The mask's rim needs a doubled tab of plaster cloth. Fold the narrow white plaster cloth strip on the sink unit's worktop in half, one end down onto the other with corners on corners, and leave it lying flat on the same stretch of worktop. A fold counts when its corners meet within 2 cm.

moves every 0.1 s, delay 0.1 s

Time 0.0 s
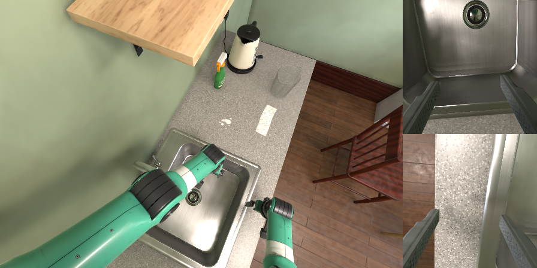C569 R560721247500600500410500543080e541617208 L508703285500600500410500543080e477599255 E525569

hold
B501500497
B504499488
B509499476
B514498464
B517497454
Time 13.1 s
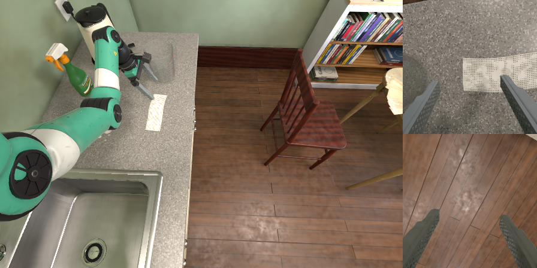C562 R550723199500600500469500595080e509619184 L452653383535594506493509401080e433607321 E571562

L509515501493501503500
L509516502494501503467
L507517501495500502500
L504517501
L502515501499500501500
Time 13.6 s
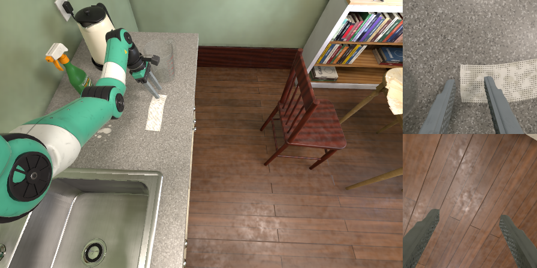C562 R550723199500600500469500595080e509618184 L456660383531595496492498400037e436601326 E571562

L501512500
L500509500500500500500
L500508500
L500507500
L500506501
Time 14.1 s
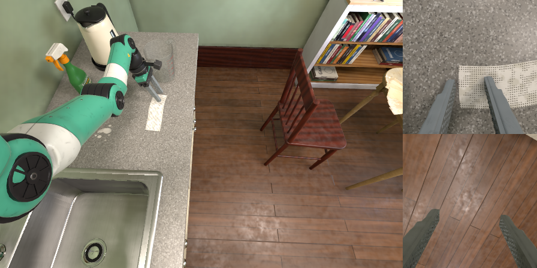C562 R550723198500600500469500595080e509618184 L456665383531595495492497400037e437600327 E571562

L500504500
hold
hold
L500503498500500500494
L500503497500500500489
L500503495
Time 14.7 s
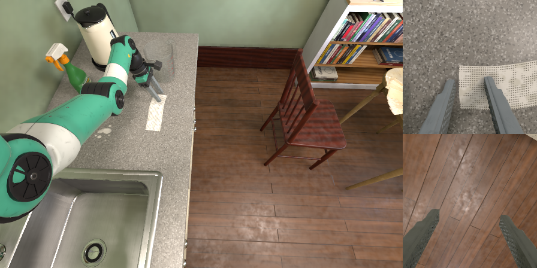C562 R550723199500600500469500595080e509618184 L456666383531595495492497400035e437599327 E571562

L500503495500500500492
L500503495
L499503495500500500495
L499503494
L499503494500500500495
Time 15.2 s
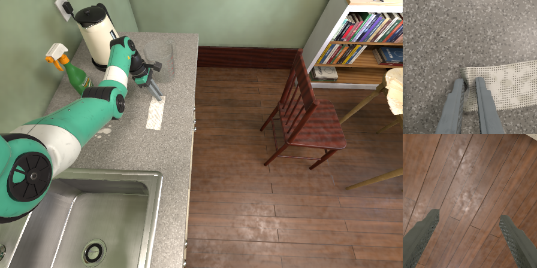C562 R550723199500600500469500595080e509618184 L456666382531595495492497400015e437602326 E571562

L500503494
L500503495500500501497
L500503494
L500503494500500500495
L500503494
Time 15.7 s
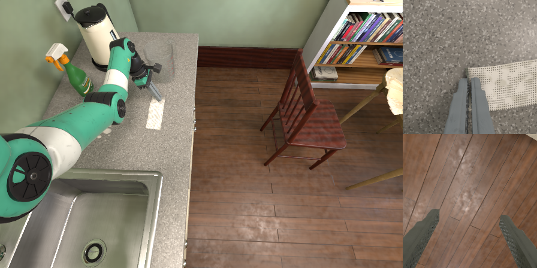C562 R550723199500600500469500595080e509618184 L456666380530595496492498400002e437604324 E571562

L500503495
L500503496
hold
hold
L499495496506500500500
L499486494512500499500
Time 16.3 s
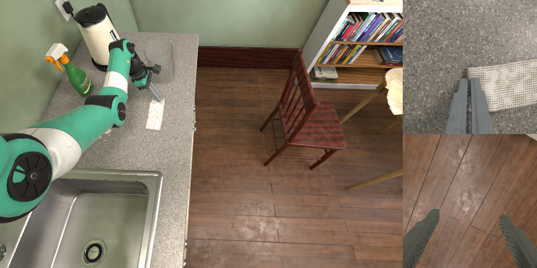C562 R550723199500600500469500595080e509618184 L456666379531595496492498400002e436606322 E571562

L498479491516500499500
L498479489515500499500
L498481486515500499500
L498484483514500498500
L498486480514500498500
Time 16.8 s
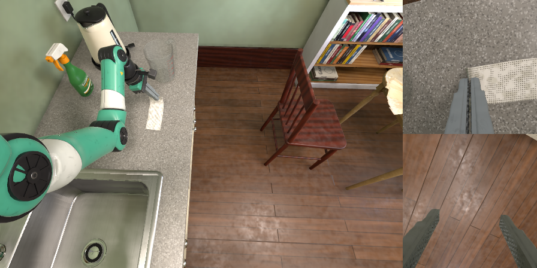C562 R550723199500600500469500595080e509618184 L455658375532593517493521402002e436619308 E571562

L497489478514500499500
L497493476515500499500
L497496477514500499500
L498498484509501499500
hold
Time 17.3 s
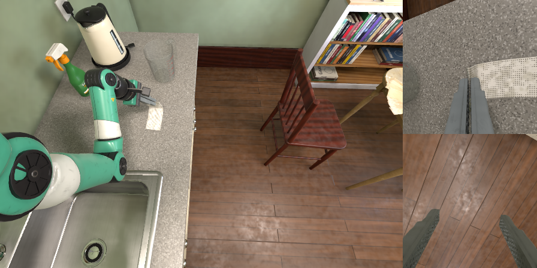C562 R550723198500600500469500595080e509618184 L454653365534586539493543410002e435628289 E571562

L500499499501500500500
hold
hold
hold
L501502492506500499500
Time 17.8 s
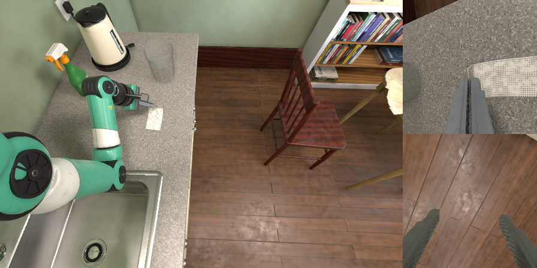C562 R550723198500600500469500595080e509618184 L453653363534584542493546412002e435629286 E571562

L501505483511500499500
L501509476514500499500
L501510477515500499500
L502513481515500499500
L502516483515500499500
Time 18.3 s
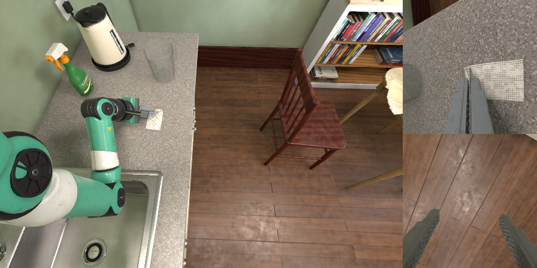C562 R550723198500600500469500595080e509618184 L454655356535576554494560420002e436632268 E571562

L501519485515500499500
L500519488514500499500
L499513493510500499500
hold
hold
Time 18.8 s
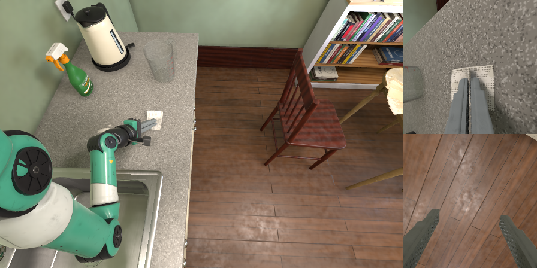C562 R550723198500600500469500595080e509618184 L454663349536562570495576435002e439630247 E571562

L500500500
hold
L500500500500500500515
L500499500500500500507
L500498499500500500509
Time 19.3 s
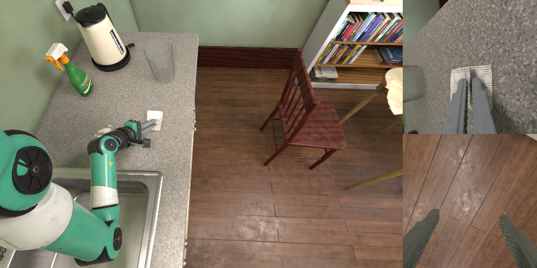C562 R550723199500600500469500595080e509618184 L454663350537561571495577437012e440630246 E571562

L500501496
L500497497500500500509
L500495496499500500500
L499494493497500500505
L499491493496500500500
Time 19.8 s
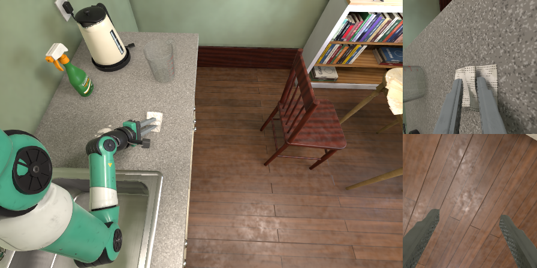C562 R550723198500600500469500595080e509618184 L454661348537561570495576436022e440629245 E571562

L499490494495500500506
L499488494493500501500
L497487494491500501506
L493487498489500501500
L488489501487500501506
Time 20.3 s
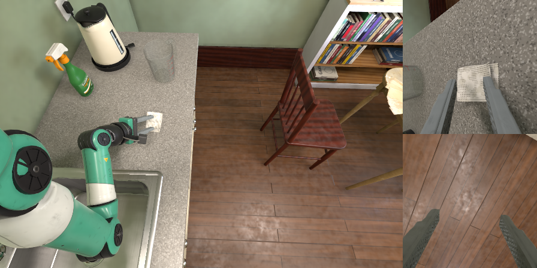C562 R550723198500600500469500595080e509618184 L453656345536569563494569428034e439630248 E571562

L484492506487500501500
L482495509487500501500
L487498507
L494499504496500500500
L499500500
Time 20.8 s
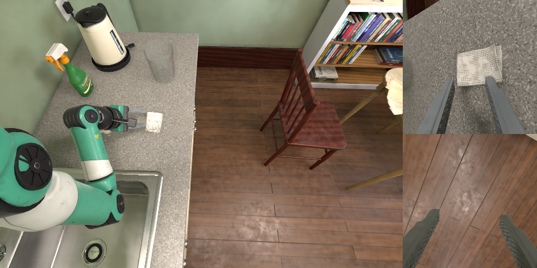C562 R550723199500600500469500595080e509618184 L446653347535579550494555417040e437632265 E571562

hold
hold
L508502503497500501500
L516504507494500501500
L521506510492500501500
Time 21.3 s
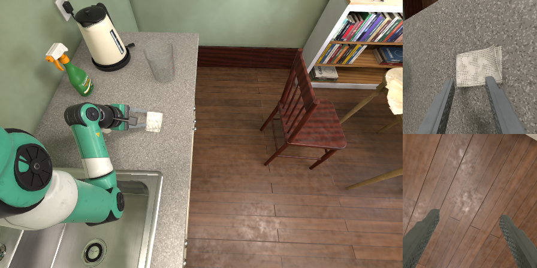C562 R550723198500600500469500595080e509618184 L448654348534581548493553415040e436632267 E571562

L520508509492500500500
L517512507493500500500
L514515505494500500500
L508514499
L503511493
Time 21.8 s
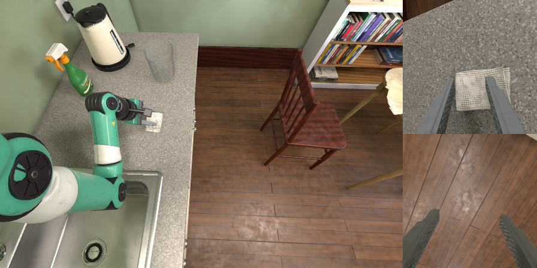C562 R550723199500600500469500595080e509618184 L456659352534586538493542410040e436631275 E571562

L500508489
L499506488
L499505489
L499505489
L499504493
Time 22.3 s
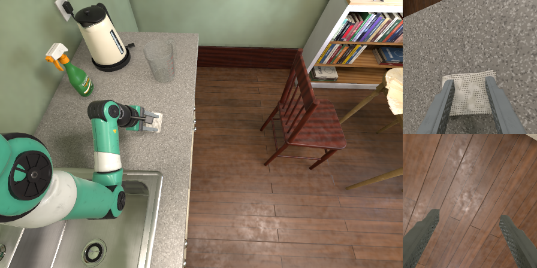C562 R550723199500600500469500595080e509618184 L456662347534586538493542410040e437632269 E571562

hold
L500503498
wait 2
L496490497504501500514
L491478496509501499524
L485469497511501498500
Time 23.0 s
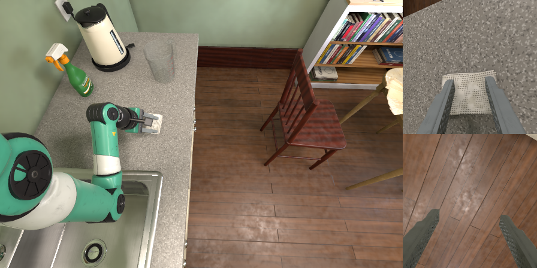C562 R550723199500600500469500595080e509618184 L456661345534586539493544410040e437632267 E571562

L481468499510501497521
L479469501508501497500
L477471501506502497507
L476473501505502497500
L476475501504502497500
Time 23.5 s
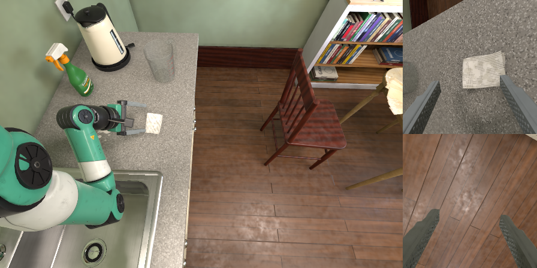C562 R550723198500600500469500595080e509618184 L447647345539577551494557418080e436632266 E571562

L484483501
hold
hold
hold
hold
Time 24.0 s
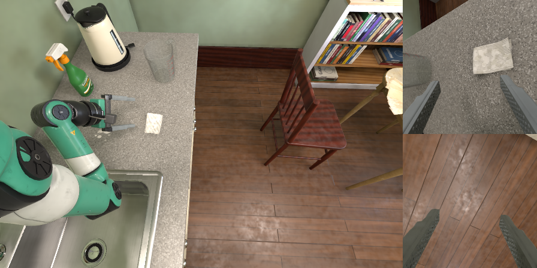C562 R550723198500600500469500595080e509618184 L441640345542574553494560420080e434632271 E571562

hold
hold
hold
hold
hold
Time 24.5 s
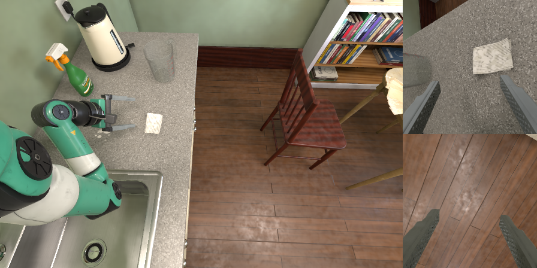C562 R550723198500600500469500595080e509618184 L441640345542574553494560420080e434632271 E571562

hold
hold
hold
hold
hold
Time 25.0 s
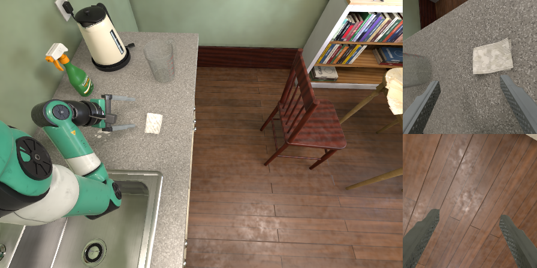C562 R550723198500600500469500595080e509618184 L441640345542574553494560420080e434632271 E571562

done
